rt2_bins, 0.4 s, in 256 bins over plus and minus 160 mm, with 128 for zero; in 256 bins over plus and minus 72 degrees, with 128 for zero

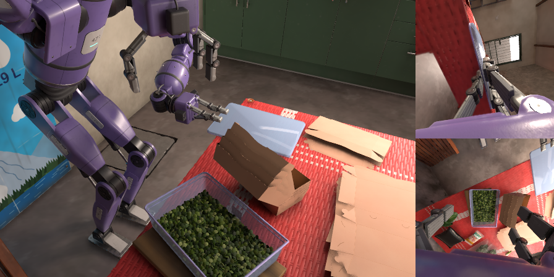R 557 -300 1134, 0 0 -100, 58 81 0, 128. L 467 130 755, 100 0 1, -1 0 100, 8. Camera 880 -789 1459, -35 70 -62, 89 45 0

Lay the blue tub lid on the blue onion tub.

0 128 128 128 128 128 128 0 128 128 137 128 128 128 255
